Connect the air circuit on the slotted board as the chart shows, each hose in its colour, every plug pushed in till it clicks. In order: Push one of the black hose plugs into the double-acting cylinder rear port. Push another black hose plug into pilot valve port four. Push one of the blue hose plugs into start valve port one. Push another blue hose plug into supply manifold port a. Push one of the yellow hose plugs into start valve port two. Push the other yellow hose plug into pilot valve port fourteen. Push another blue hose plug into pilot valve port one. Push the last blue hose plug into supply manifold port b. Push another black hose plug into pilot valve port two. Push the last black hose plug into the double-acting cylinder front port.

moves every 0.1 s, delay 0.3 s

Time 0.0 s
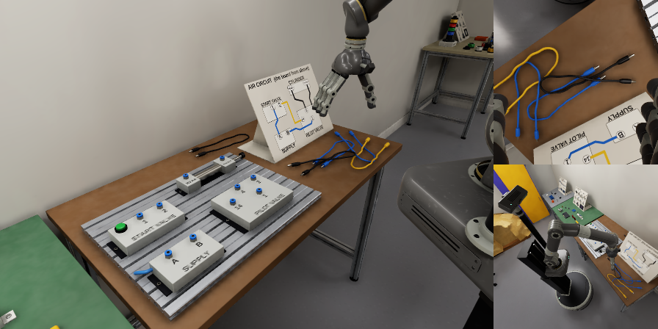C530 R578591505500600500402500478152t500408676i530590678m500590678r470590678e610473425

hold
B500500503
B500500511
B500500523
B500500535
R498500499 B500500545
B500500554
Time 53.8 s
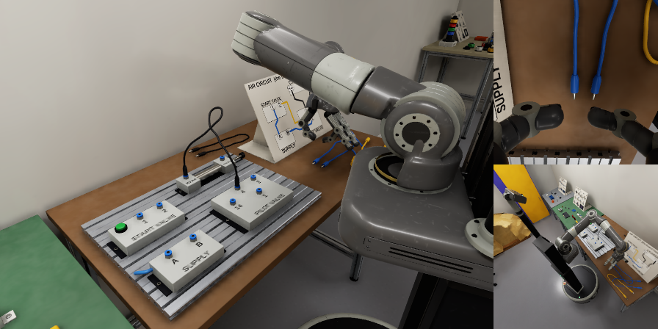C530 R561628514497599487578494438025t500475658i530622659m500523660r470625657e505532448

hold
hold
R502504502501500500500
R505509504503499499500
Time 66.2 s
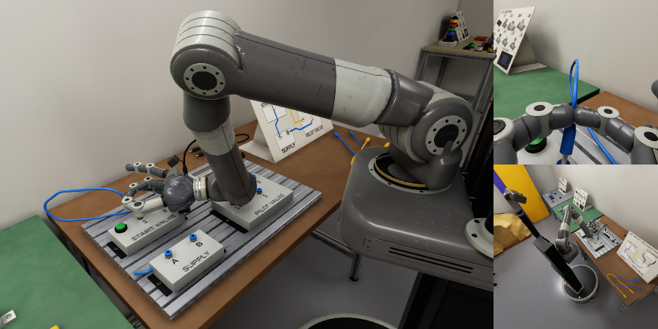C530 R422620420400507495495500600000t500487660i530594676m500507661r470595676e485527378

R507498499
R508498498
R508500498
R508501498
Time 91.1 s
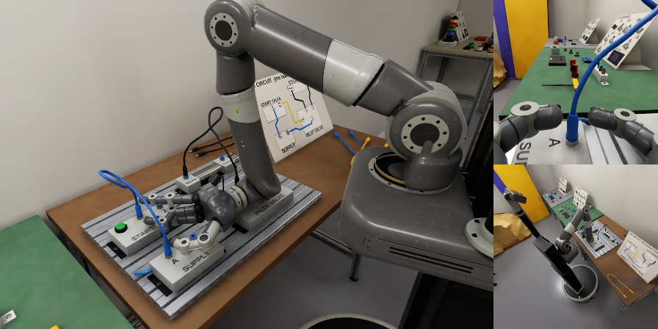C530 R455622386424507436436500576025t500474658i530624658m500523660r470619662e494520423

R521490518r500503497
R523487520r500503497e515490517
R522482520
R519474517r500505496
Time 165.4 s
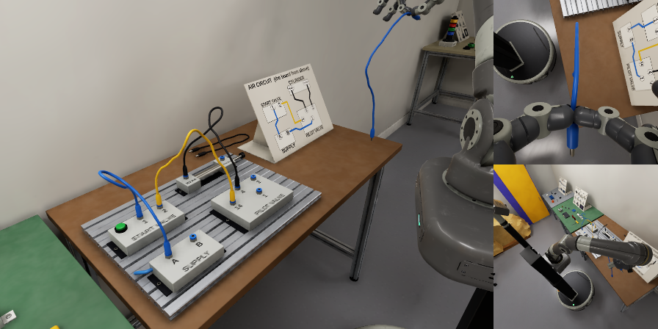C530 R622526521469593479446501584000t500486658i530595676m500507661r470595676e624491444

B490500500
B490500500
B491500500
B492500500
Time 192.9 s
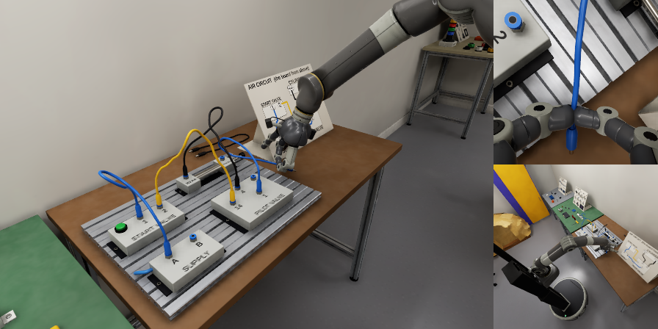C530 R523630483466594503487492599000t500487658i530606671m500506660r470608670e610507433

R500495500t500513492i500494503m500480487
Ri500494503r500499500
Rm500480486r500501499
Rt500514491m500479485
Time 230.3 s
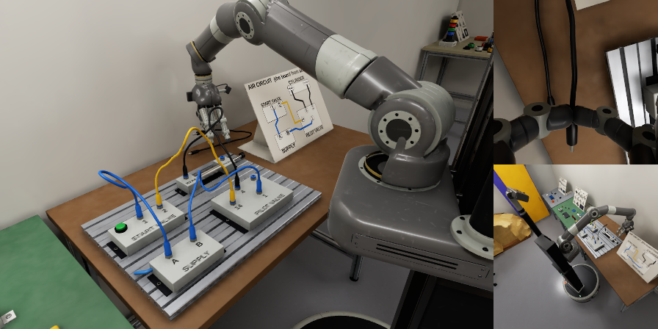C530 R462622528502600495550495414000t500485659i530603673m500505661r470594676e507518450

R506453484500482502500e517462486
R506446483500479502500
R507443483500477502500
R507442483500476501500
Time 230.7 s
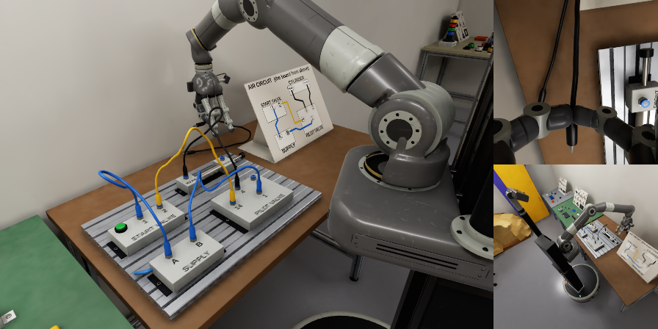C530 R463608523501600496566496425000t500485659i530603673m500505662r470594676e512504444

R508441486500475501500
R508441489501475501500
R509442492502475500500
R509442494503474499500
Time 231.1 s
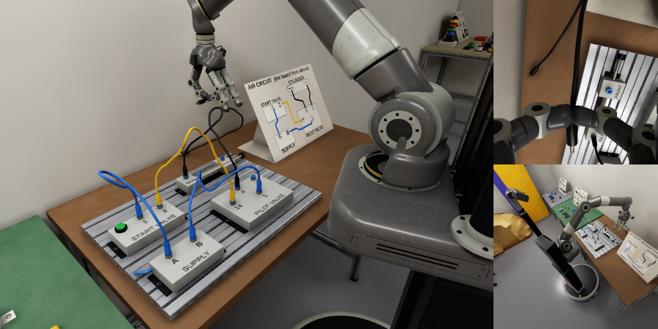C530 R467580515498600497591501457000t500485659i530603673m500505662r470594676e522489436

R508442496503474499500
R509442497503474499500
R511444498503474499500
R513449497503474500500
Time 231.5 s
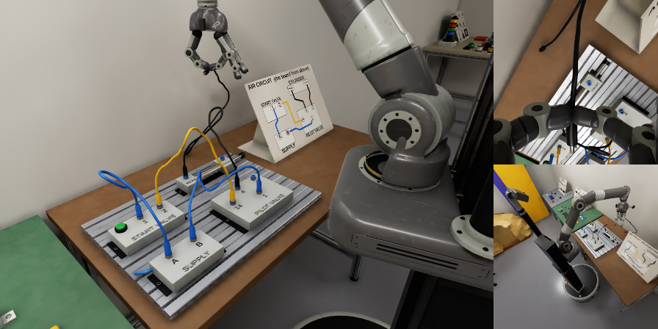C530 R470557512498600501600502491000t500485659i530603673m500505662r470594676e530480430

R516455496503474500500
R522464494502474500500
R526474492502474500500
R532484491501473500500
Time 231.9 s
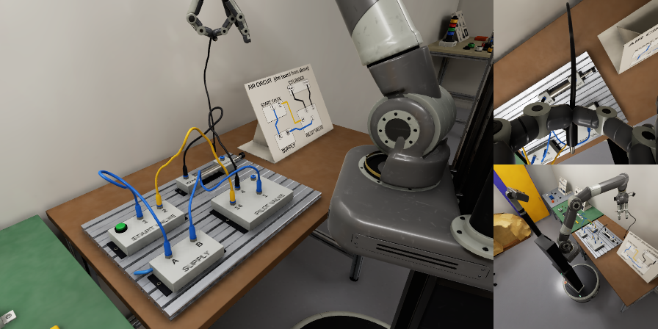C530 R475533511497600506595501531000t500485659i530603673m500505662r470594676e537475426

R536492489500473500500t500517489
R538497488500474500500
R540499488500474500500
R540500488499473500500
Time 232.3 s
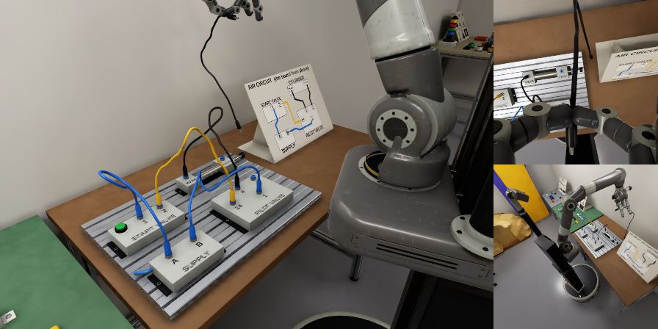C530 R488523507494600507574500567000t500485659i530603673m500505661r470594676e548468419

R540500489499473500500m500475481
R540500489500474500500
R540500488500474500500
R540500487499473500500
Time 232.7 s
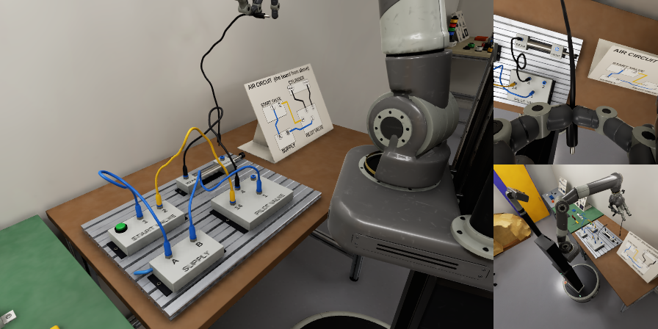C530 R508523501490599504536500593000t500485659i530603673m500505662r470594676e559463411

R540501489499474500500
R541505491499476502500
R541510492498478504500
R542517495497481508500
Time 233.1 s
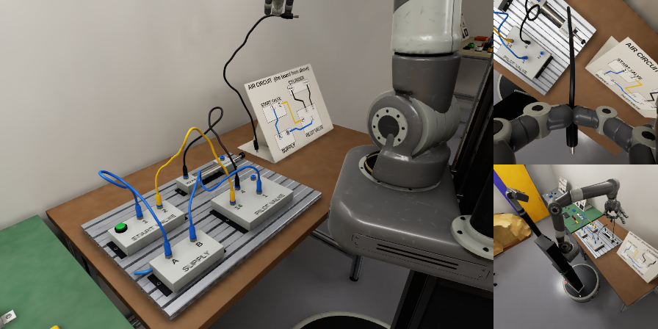C530 R526523496488599500495500600000t500485659i530603673m500505662r470594676e567461403

R542525498496484511500
R541533501494487514500
R538538501491489517500
R529542499490489517500
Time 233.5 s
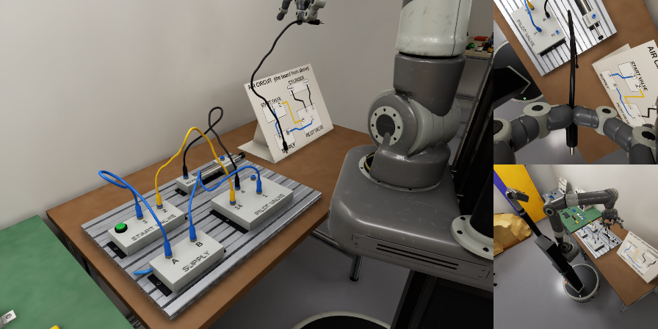C530 R542529493479598493469500595000t500485659i530603673m500505662r470594676e571461401

R518543494490488516500
R505542487489485515500e502513543
R493540483488483514500
R483540479488481512500
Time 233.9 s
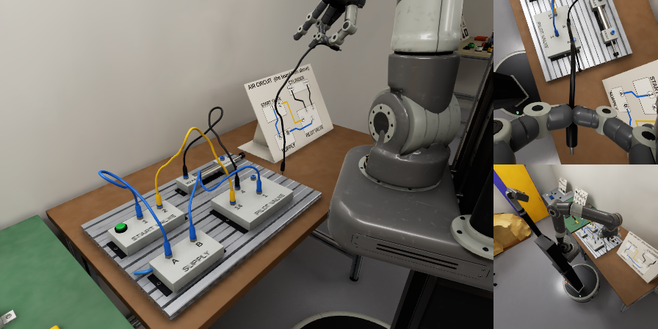C530 R556546492459588475451502587000t500485659i530603673m500505662r470594676e570464416

R475539475488480511500
R471537473488481510500
R469537475489484511500
R466536479488489512500
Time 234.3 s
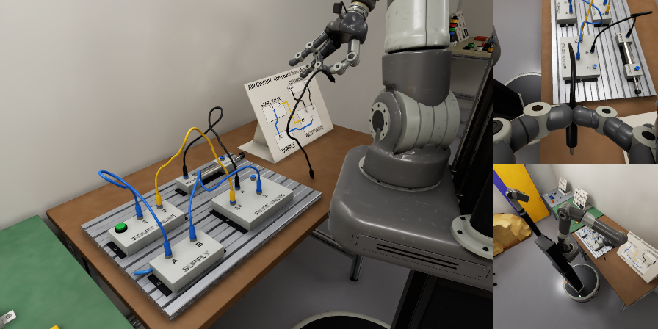C530 R551564483452571448429504570000t500485659i530603673m500505662r470594676e569471434

R463534482487495512500
R460532486487503512500
R458531488487509512500
R457530490487513512500
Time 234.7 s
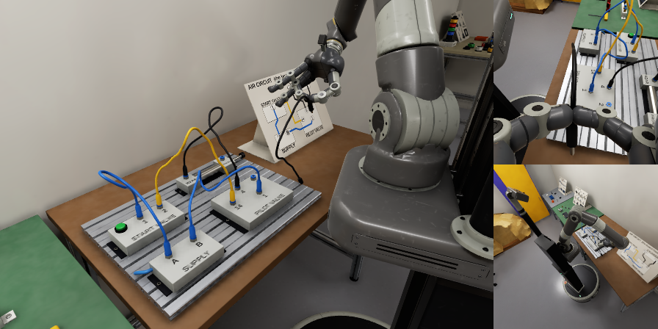C530 R534582471454548425415500553000t500485659i530603673m500505662r470594676e565482450

R456529492486516511500
R460528493488515509500
R466527492491512507500
R473525491494509505500
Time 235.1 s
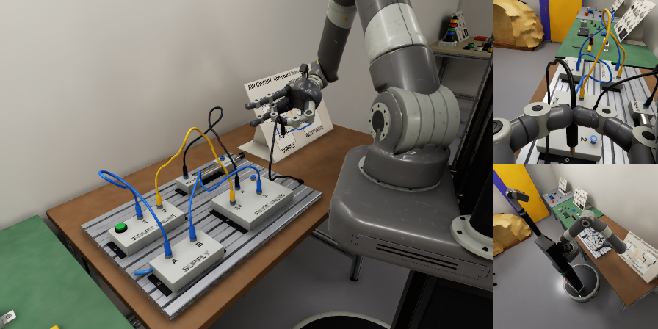C530 R517593467438525426423498564000t500485659i530603673m500505662r470594676e561496464

R479522491496507503500e487520511
R486517493
R491514494
R495509496
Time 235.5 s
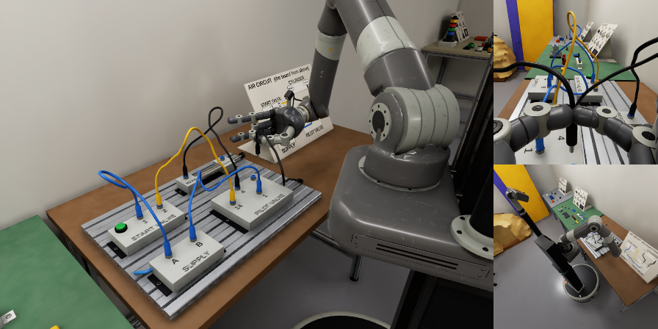C530 R502606463425507434434500575000t500485659i530603673m500505662r470594676e557509472

R497505498
hold
hold
hold
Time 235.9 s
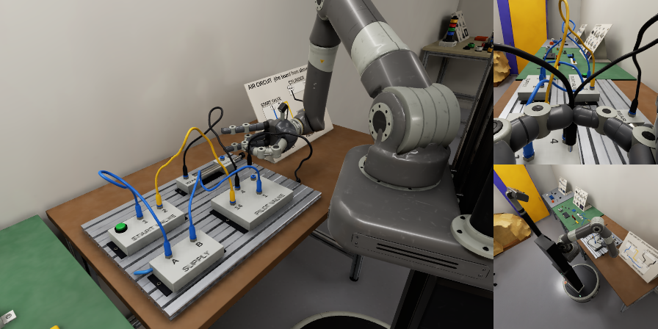C530 R499610461424507435435500576000t500485659i530603673m500505662r470594676e554512473

hold
hold
hold
hold
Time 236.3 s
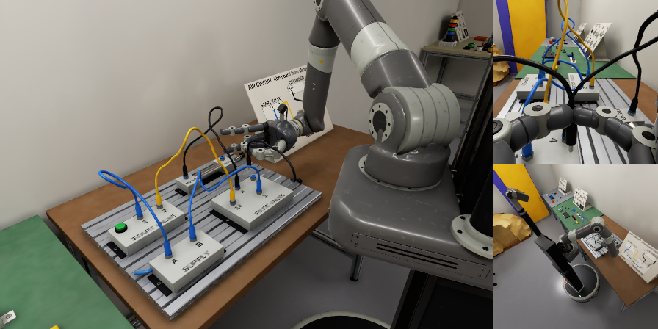C530 R499610461424507435435500576000t500485659i530603673m500505662r470594676e554512473

hold
hold
hold
hold
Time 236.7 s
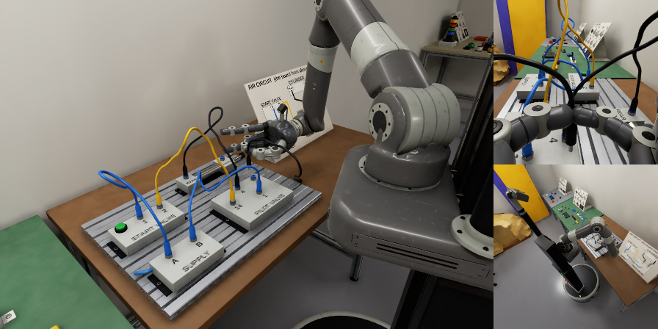C530 R499610461424508435435500576000t500485659i530603673m500505662r470594676e554512473

hold
hold
R503503501
R505506504
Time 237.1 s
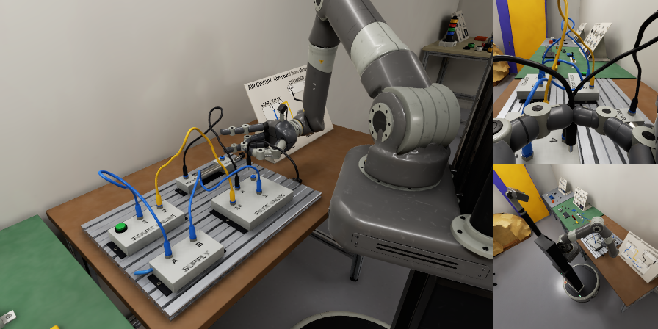C530 R499610461424508435435500576000t500485659i530603673m500505662r470594676e554512473

R508509507
R510511507
R507510505
R502509501
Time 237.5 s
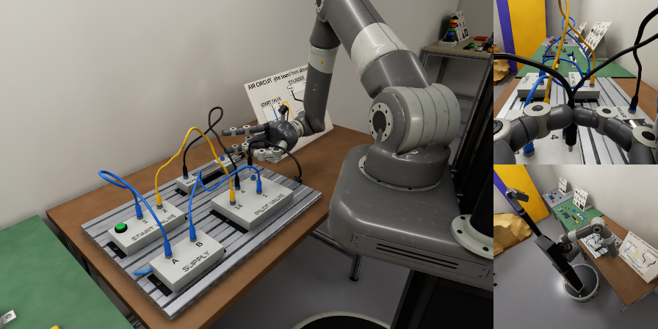C530 R500612462424507435435500576000t500485659i530603673m500505662r470594676e555514475

R499508499
R497506498
R497504497
R498503498
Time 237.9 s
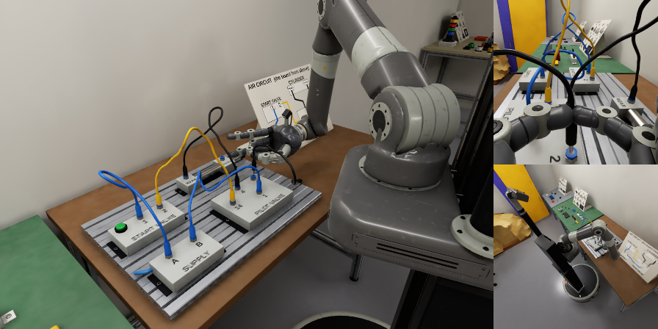C530 R502617464424507435435500576000t500485659i530603673m500505662r470594676e556518477

R500502500
R501501501
R502501502
R502502503
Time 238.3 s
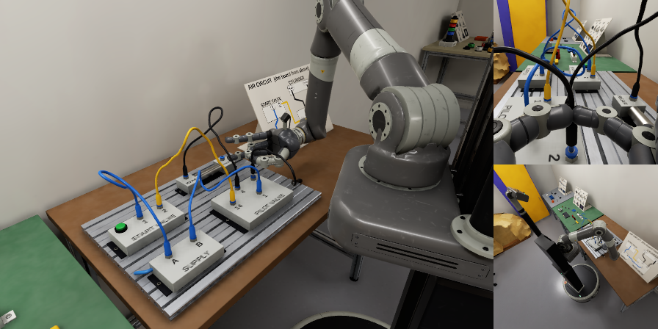C530 R502618463424507435435500576000t500485659i530603673m500505662r470594676e556519477

R501503502
hold
R500502500
hold
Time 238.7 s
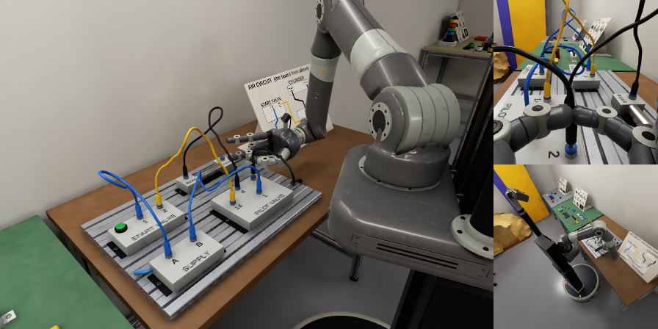C530 R502619464424507435435500576000t500485659i530603673m500505662r470594676e556520478

hold
hold
hold
hold
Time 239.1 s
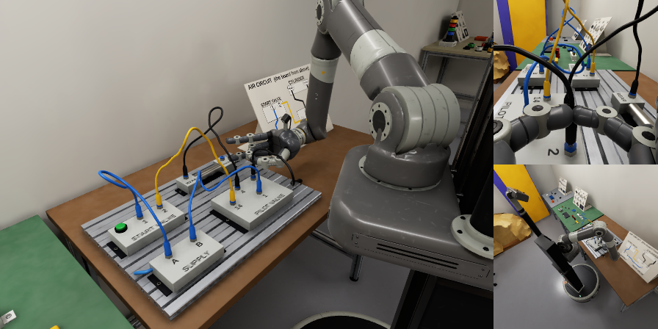C530 R502619464424507435435500576000t500485659i530603673m500505662r470594676e556520478

R500502500501500499500
R500503500502500498500
R500505500502500498500
R500507500502500498500
R500509500
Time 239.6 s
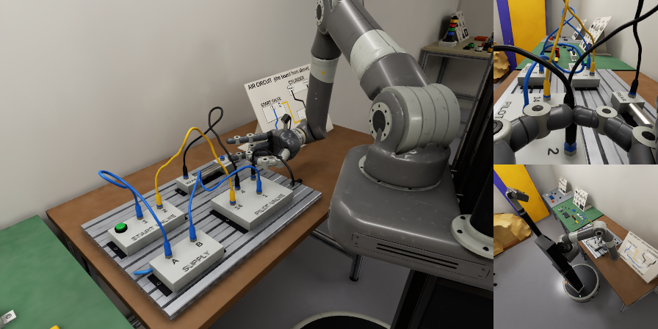C530 R502620464424509435435500576000t500485659i530603673m500505662r470594676e556520478

R500510500
R500509500
R501507499
hold
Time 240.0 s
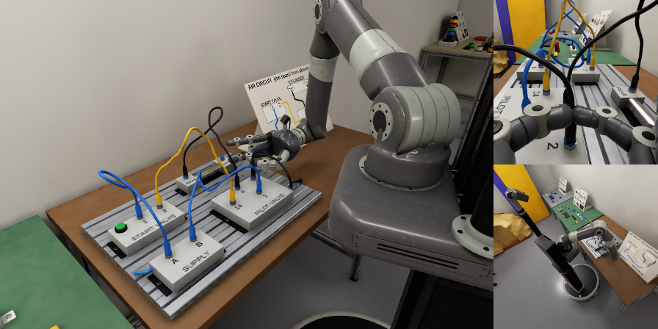C530 R502622464424512436435500576000t500485659i530603673m500505662r470594676e555521478

R500507500
hold
hold
R499500501500500500500
